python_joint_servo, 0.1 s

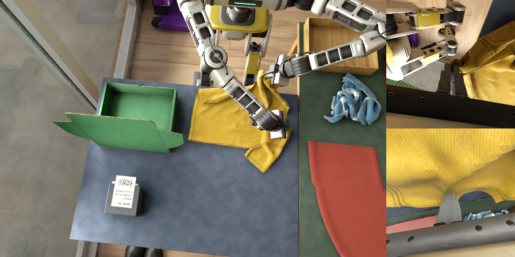R joints 75 -22 -101 29 120 -58 122, 457 232 17, -16 54 -83, -98 -16 8, 0. L joints 107 58 -119 133 -69 61 -30, 260 140 104, -28 -33 -90, 96 -9 -26, 4. Torso joints 381. Base. Camera 863 -106 1220, -29 -3 -96, -10 100 0
right.servo_j([1.313, -0.388, -1.760, 0.515, 2.089, -1.009, 2.138])
right.gripper.move(0.000)
left.servo_j([1.862, 1.019, -2.071, 2.318, -1.204, 1.073, -0.515])
left.gripper.move(0.004)
torso.move(0.381)
base.move(0.000, 0.000, 0.000)

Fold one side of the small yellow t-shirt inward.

right.servo_j([1.304, -0.399, -1.762, 0.492, 2.087, -1.012, 2.127])
left.servo_j([1.820, 1.015, -2.086, 2.296, -1.181, 1.083, -0.558])
left.gripper.move(0.001)
